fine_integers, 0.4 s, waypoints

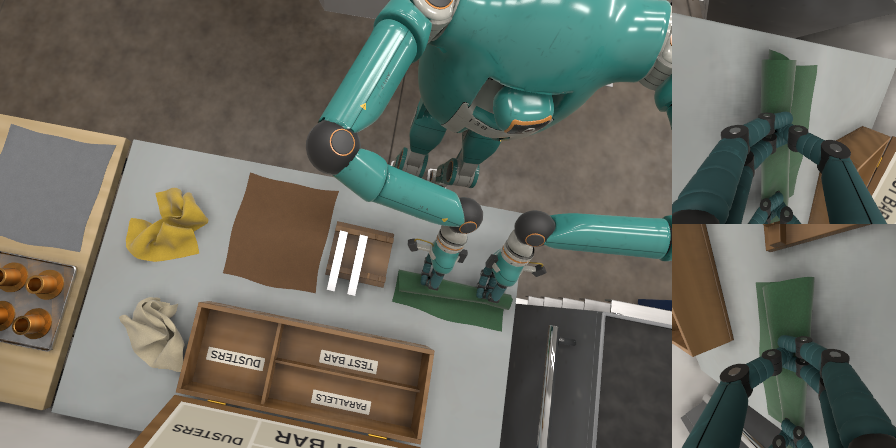R 520 -73 884, 56 0 -83, -83 1 -56, 0, tips 0 1 143, 12 2 145, -12 1 144. L 520 64 887, 57 -1 -82, 82 -1 57, 0, tips 0 1 143, 12 1 144, -12 2 145. Base. Camera 577 -295 1804, -16 -3 -99, -20 98 0
51983,-7278,88431,-18757,18883,-5734,0,0,132,14287,1152,160,14466,-1151,129,14418,52009,6415,88691,18859,18654,5733,0,0,74,14308,1151,109,14385,-1152,233,14533,0,0,0

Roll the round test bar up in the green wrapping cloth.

52264,-7225,89443,-18696,18637,-5950,0,0,1943,13185,1151,-1254,13762,-1152,-1169,13742,52106,6743,89133,18687,18615,6014,0,0,-1226,13608,1152,814,13983,-1152,1342,13922,1,-1,0
